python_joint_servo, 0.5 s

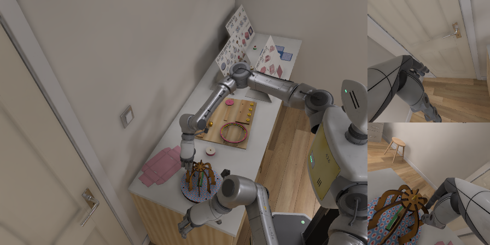R joints 73 57 -81 97 116 -42 -45, 641 -139 171, 0 8 -100, 9 99 8, 6, tips 16 35 135, 17 67 136, 7 47 78, -11 44 69. L joints 70 72 -50 137 65 -101 92, 569 250 414, 0 0 -100, -96 -29 0, 104, tips 9 10 133, 25 -112 135, 6 -113 135, -11 -113 131. Torso joints 802. Base. Camera 531 625 1310, 11 -68 -73, -99 -8 -7
right.servo_j([1.271, 0.990, -1.413, 1.699, 2.016, -0.725, -0.792])
right.gripper.move(0.006)
right.move_thumb(0.016, 0.035, 0.135)
right.move_index(0.017, 0.067, 0.136)
right.move_middle(0.007, 0.047, 0.078)
right.move_ring(-0.011, 0.044, 0.069)
left.servo_j([1.226, 1.256, -0.875, 2.391, 1.136, -1.754, 1.611])
left.gripper.move(0.104)
left.move_thumb(0.009, 0.010, 0.133)
left.move_index(0.025, -0.112, 0.135)
left.move_middle(0.006, -0.113, 0.135)
left.move_ring(-0.011, -0.113, 0.131)
torso.move(0.802)
base.move(0.000, 0.000, 0.000)

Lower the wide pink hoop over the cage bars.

right.servo_j([1.323, 1.112, -1.467, 1.847, 1.918, -0.636, -0.559])
right.gripper.move(0.008)
right.move_thumb(0.016, 0.033, 0.135)
right.move_index(0.016, 0.069, 0.136)
right.move_middle(0.007, 0.047, 0.080)
right.move_ring(-0.011, 0.043, 0.071)
left.servo_j([1.227, 1.256, -0.875, 2.392, 1.137, -1.755, 1.612])
